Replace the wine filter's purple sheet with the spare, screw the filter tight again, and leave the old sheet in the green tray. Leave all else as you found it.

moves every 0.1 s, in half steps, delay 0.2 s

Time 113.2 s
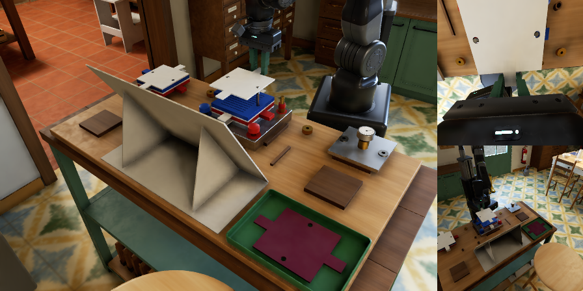C538 R520621491500600500423500564025e596519521

R502542501
R500544500
R500538500
R503528499
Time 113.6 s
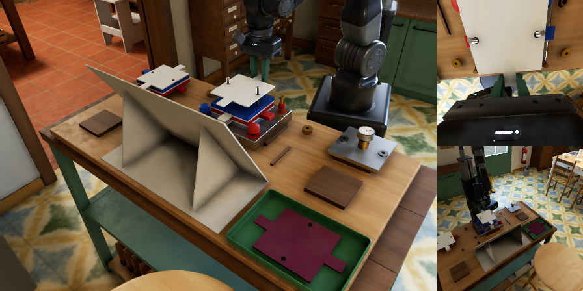C538 R520628491500600500423500564025e593519519

R503518499500498500521
hold
R500502500
hold
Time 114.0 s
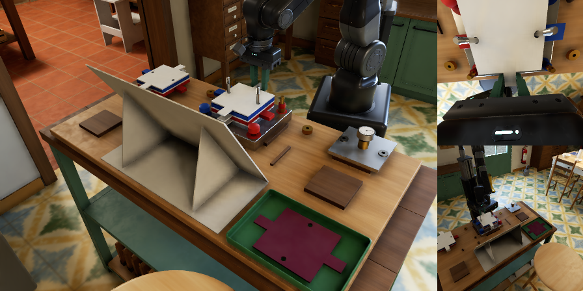C538 R520634491500600500423500563025e589520517

hold
hold
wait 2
R502490501
R499478502500502500500
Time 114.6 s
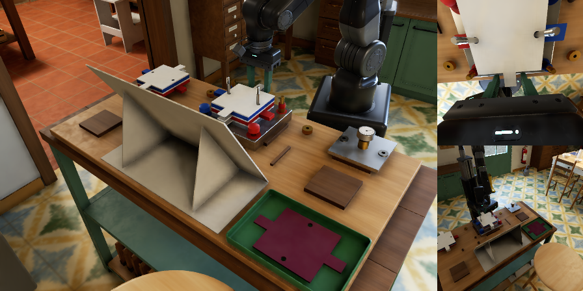C538 R520634491500600500422500563046e589520516

R493464506500508500500
R481458509500516500500
R455464522500536500500
R428476534500554500500
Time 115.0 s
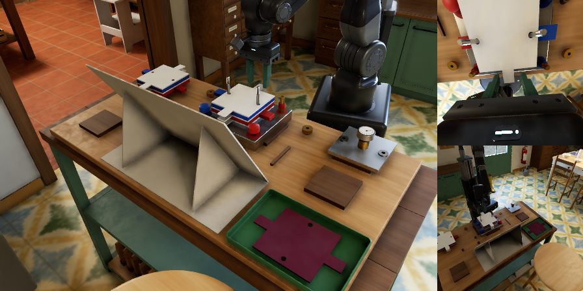C538 R519629492500600500425500566046e591519518

R413488543500564500500
R408496545500568500500
R408502545502570501500
R408506545502568501500
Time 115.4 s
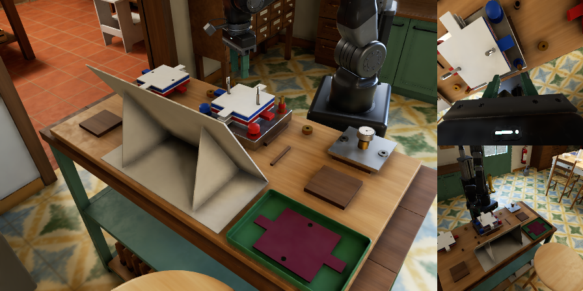C538 R503624499501600500457501590046e584521517

R408508545501568503500
R408510545501568503500
R409512543499566502500
R411516544500562500500
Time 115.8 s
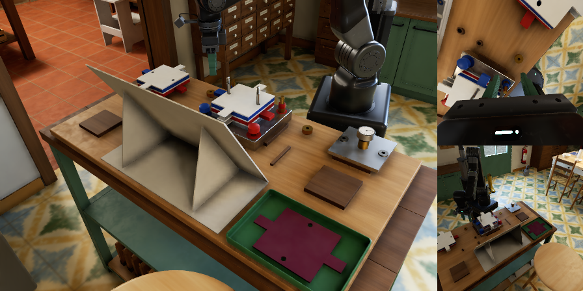C538 R483626509500600500507500600046e568525515

R413520545502560501500
R416526542501554503500
R433534534499540502500
R453542523499524502500
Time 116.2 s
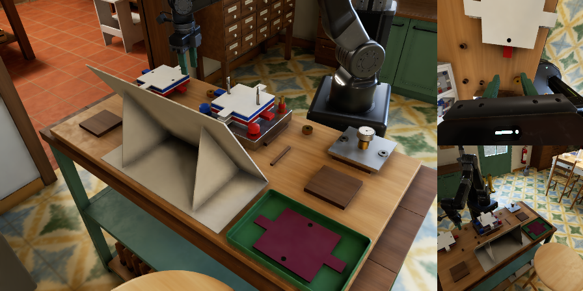C538 R464630519501600500551500586046e550533516

R475536511
R494524504502502501500
R502512501
R503504499
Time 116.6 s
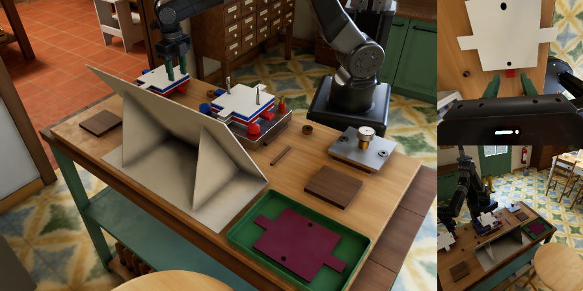C538 R455638523500600500563500577046e539540518

hold
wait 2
R503508499
R503522499
R503540499
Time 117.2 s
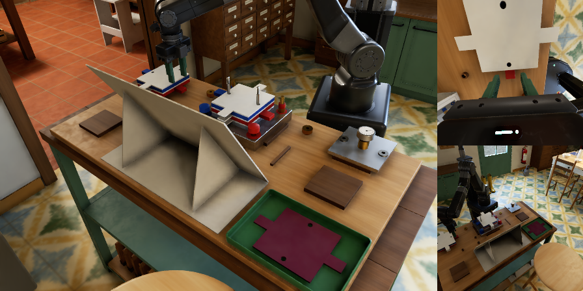C538 R455639523500600500563500577046e538540517

R500550500
R502544501
R502530501
hold
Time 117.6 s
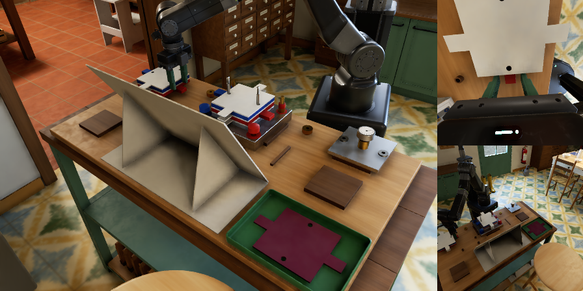C538 R455647523500600500563499577046e535543517

R503502499
hold
R502498501499500502460
R502498501499500502460
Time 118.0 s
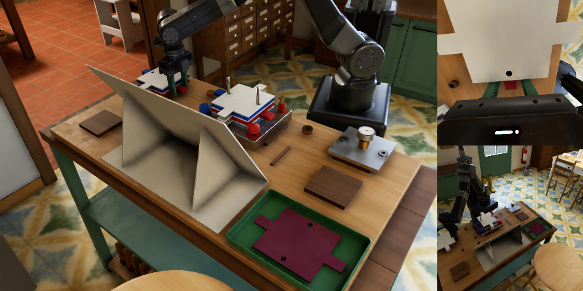C538 R455651523500600500563500577046e534544517

R502498501500500500460
R503498499500500500460
R502498501500500500475
hold
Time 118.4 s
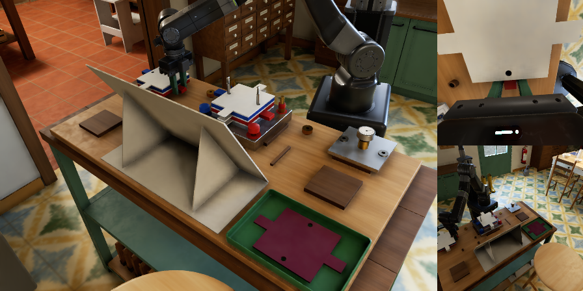C538 R455651523500600500563500577025e534544517

R500498500
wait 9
R504488502
R504474500
R505454498
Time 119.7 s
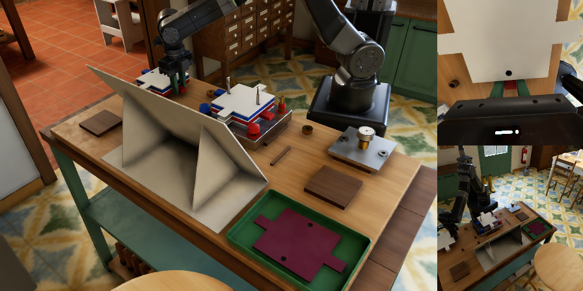C538 R455651523500600500563500577025e534544517

R510438491
R528430475
R548428460
R562434449
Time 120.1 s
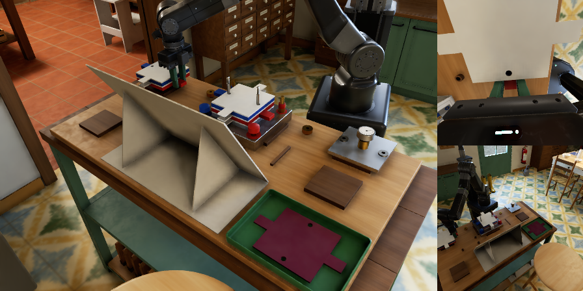C538 R456643522500600500563500577025e538541517

R567440442
R570446439
R573450438
R574454436
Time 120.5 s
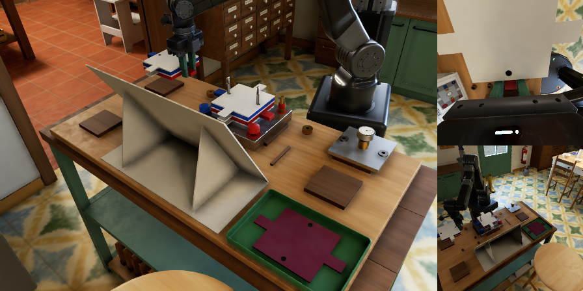C538 R468629512500600500563500577025e552532514

R575458435
R577462435
R579464434
R580468433
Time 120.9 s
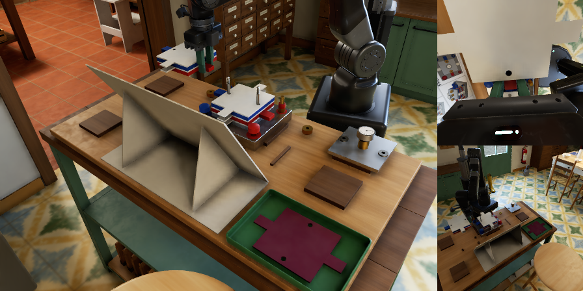C538 R483620498500600500564500577025e567525512

R578472432
R578476432
R581480431
R581488431
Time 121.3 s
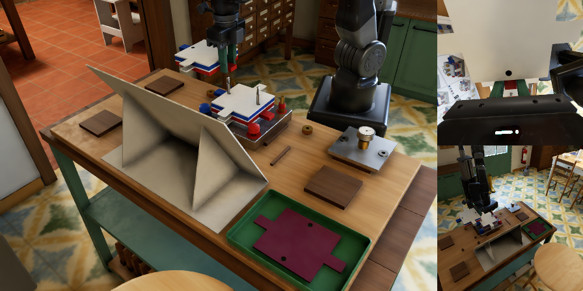C538 R499613483500600500563500577025e581522513

R577498434
R564512445
R549524458
R526528476
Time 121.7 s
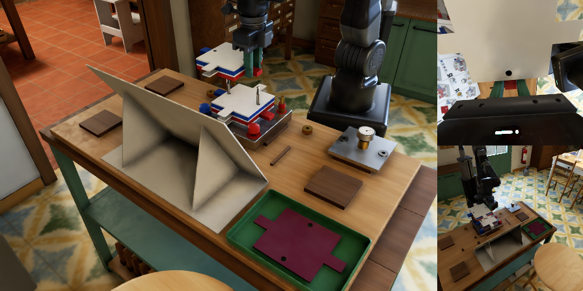C538 R516611469500600500563500577025e590520514

R510524493
R500512500
hold
hold
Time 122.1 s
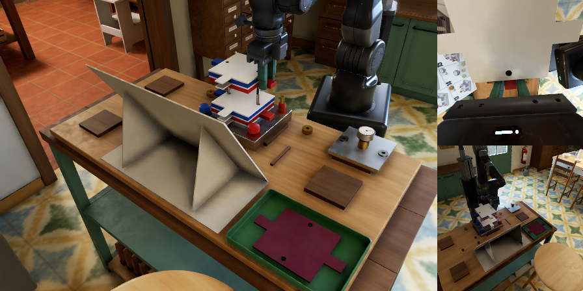C538 R522617463500600500563500577025e591520512

hold
R501504503
R501512503
R502516501501502503500
R500512500
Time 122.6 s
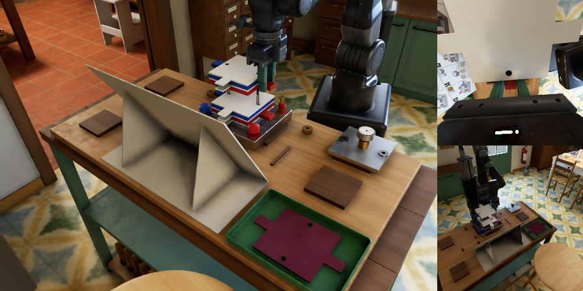C538 R522618463500600500563500577025e590520512

R502506501
hold
hold
hold
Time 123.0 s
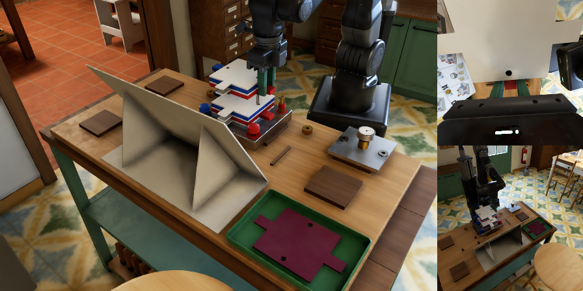C538 R522621463500600500564500577025e589520511

R500506500
R500516500
R500528500
R500536500
R501538503
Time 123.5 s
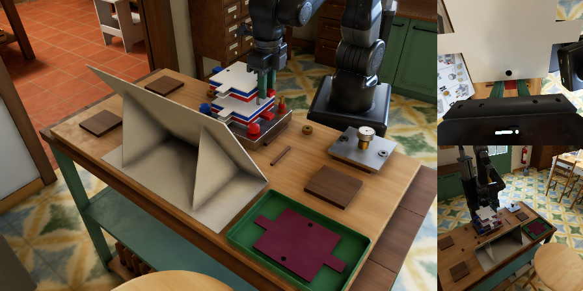C538 R522623463500600500564500577025e589521510

R501534503
R502524501
R502516501500500500521
R502508501
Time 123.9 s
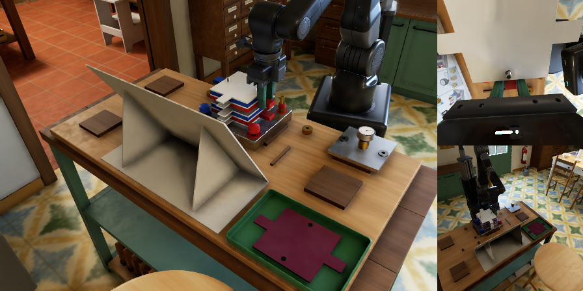C538 R522632463500600500564500577025e586522507

hold
hold
hold
hold
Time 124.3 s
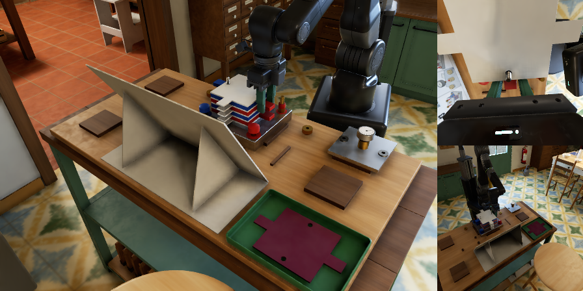C538 R522633463500600500564500577044e585522506

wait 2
R500488500
R500474500
R502454501
R504440500500498500514
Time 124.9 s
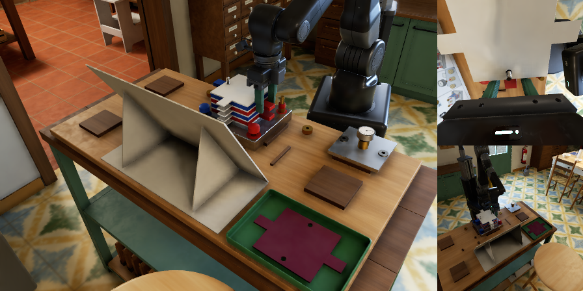C538 R522632463500600500564500577046e585522506

R516438494500488500500
R532450486500472500500
R560466474500452500500
R583482465500434500500
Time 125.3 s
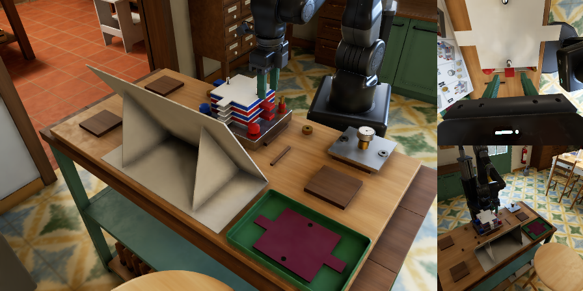C538 R524620462500600500559500581046e590520511

R595494457500424500500
R598500456500422500500
R598506456501422498500
R598510456501422498500
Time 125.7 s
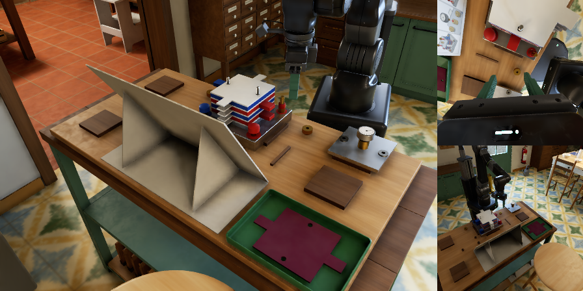C538 R542617454499600500514500599060e597519516

R596514455501424498500
R596516455498426499500
R596522455498428499500
R593530458499434497500
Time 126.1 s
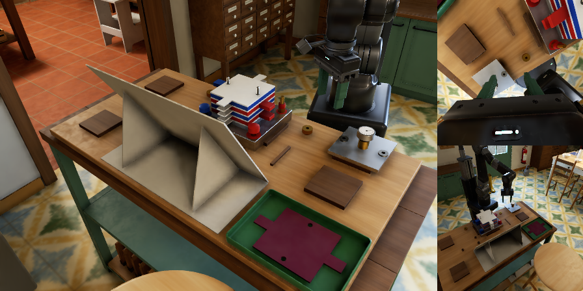C538 R562619444499600501458499591060e600519517

R576540466501452498500
R554546476501472498500
R530540487498486499500
R509528495
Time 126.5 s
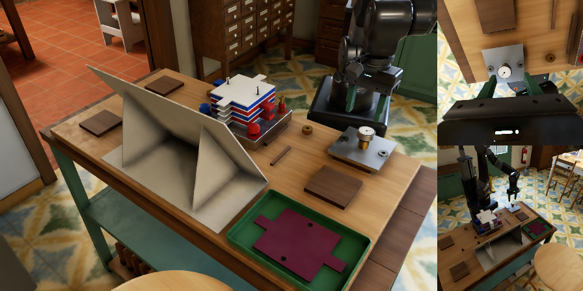C538 R580626436499600501425499566060e602519513

R500514500
hold
hold
hold
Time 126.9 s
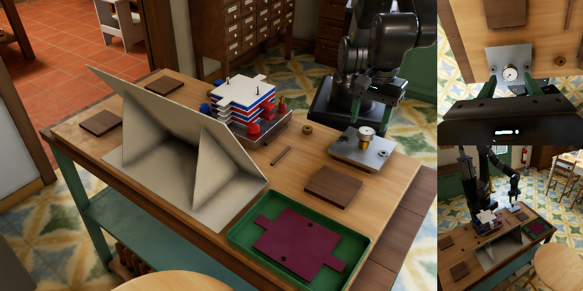C538 R582631434500600500423500563060e602520508

hold
R499500502
hold
R499500502
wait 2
R499508502
R499516502501500498487
R500530500
R498538499500500500500
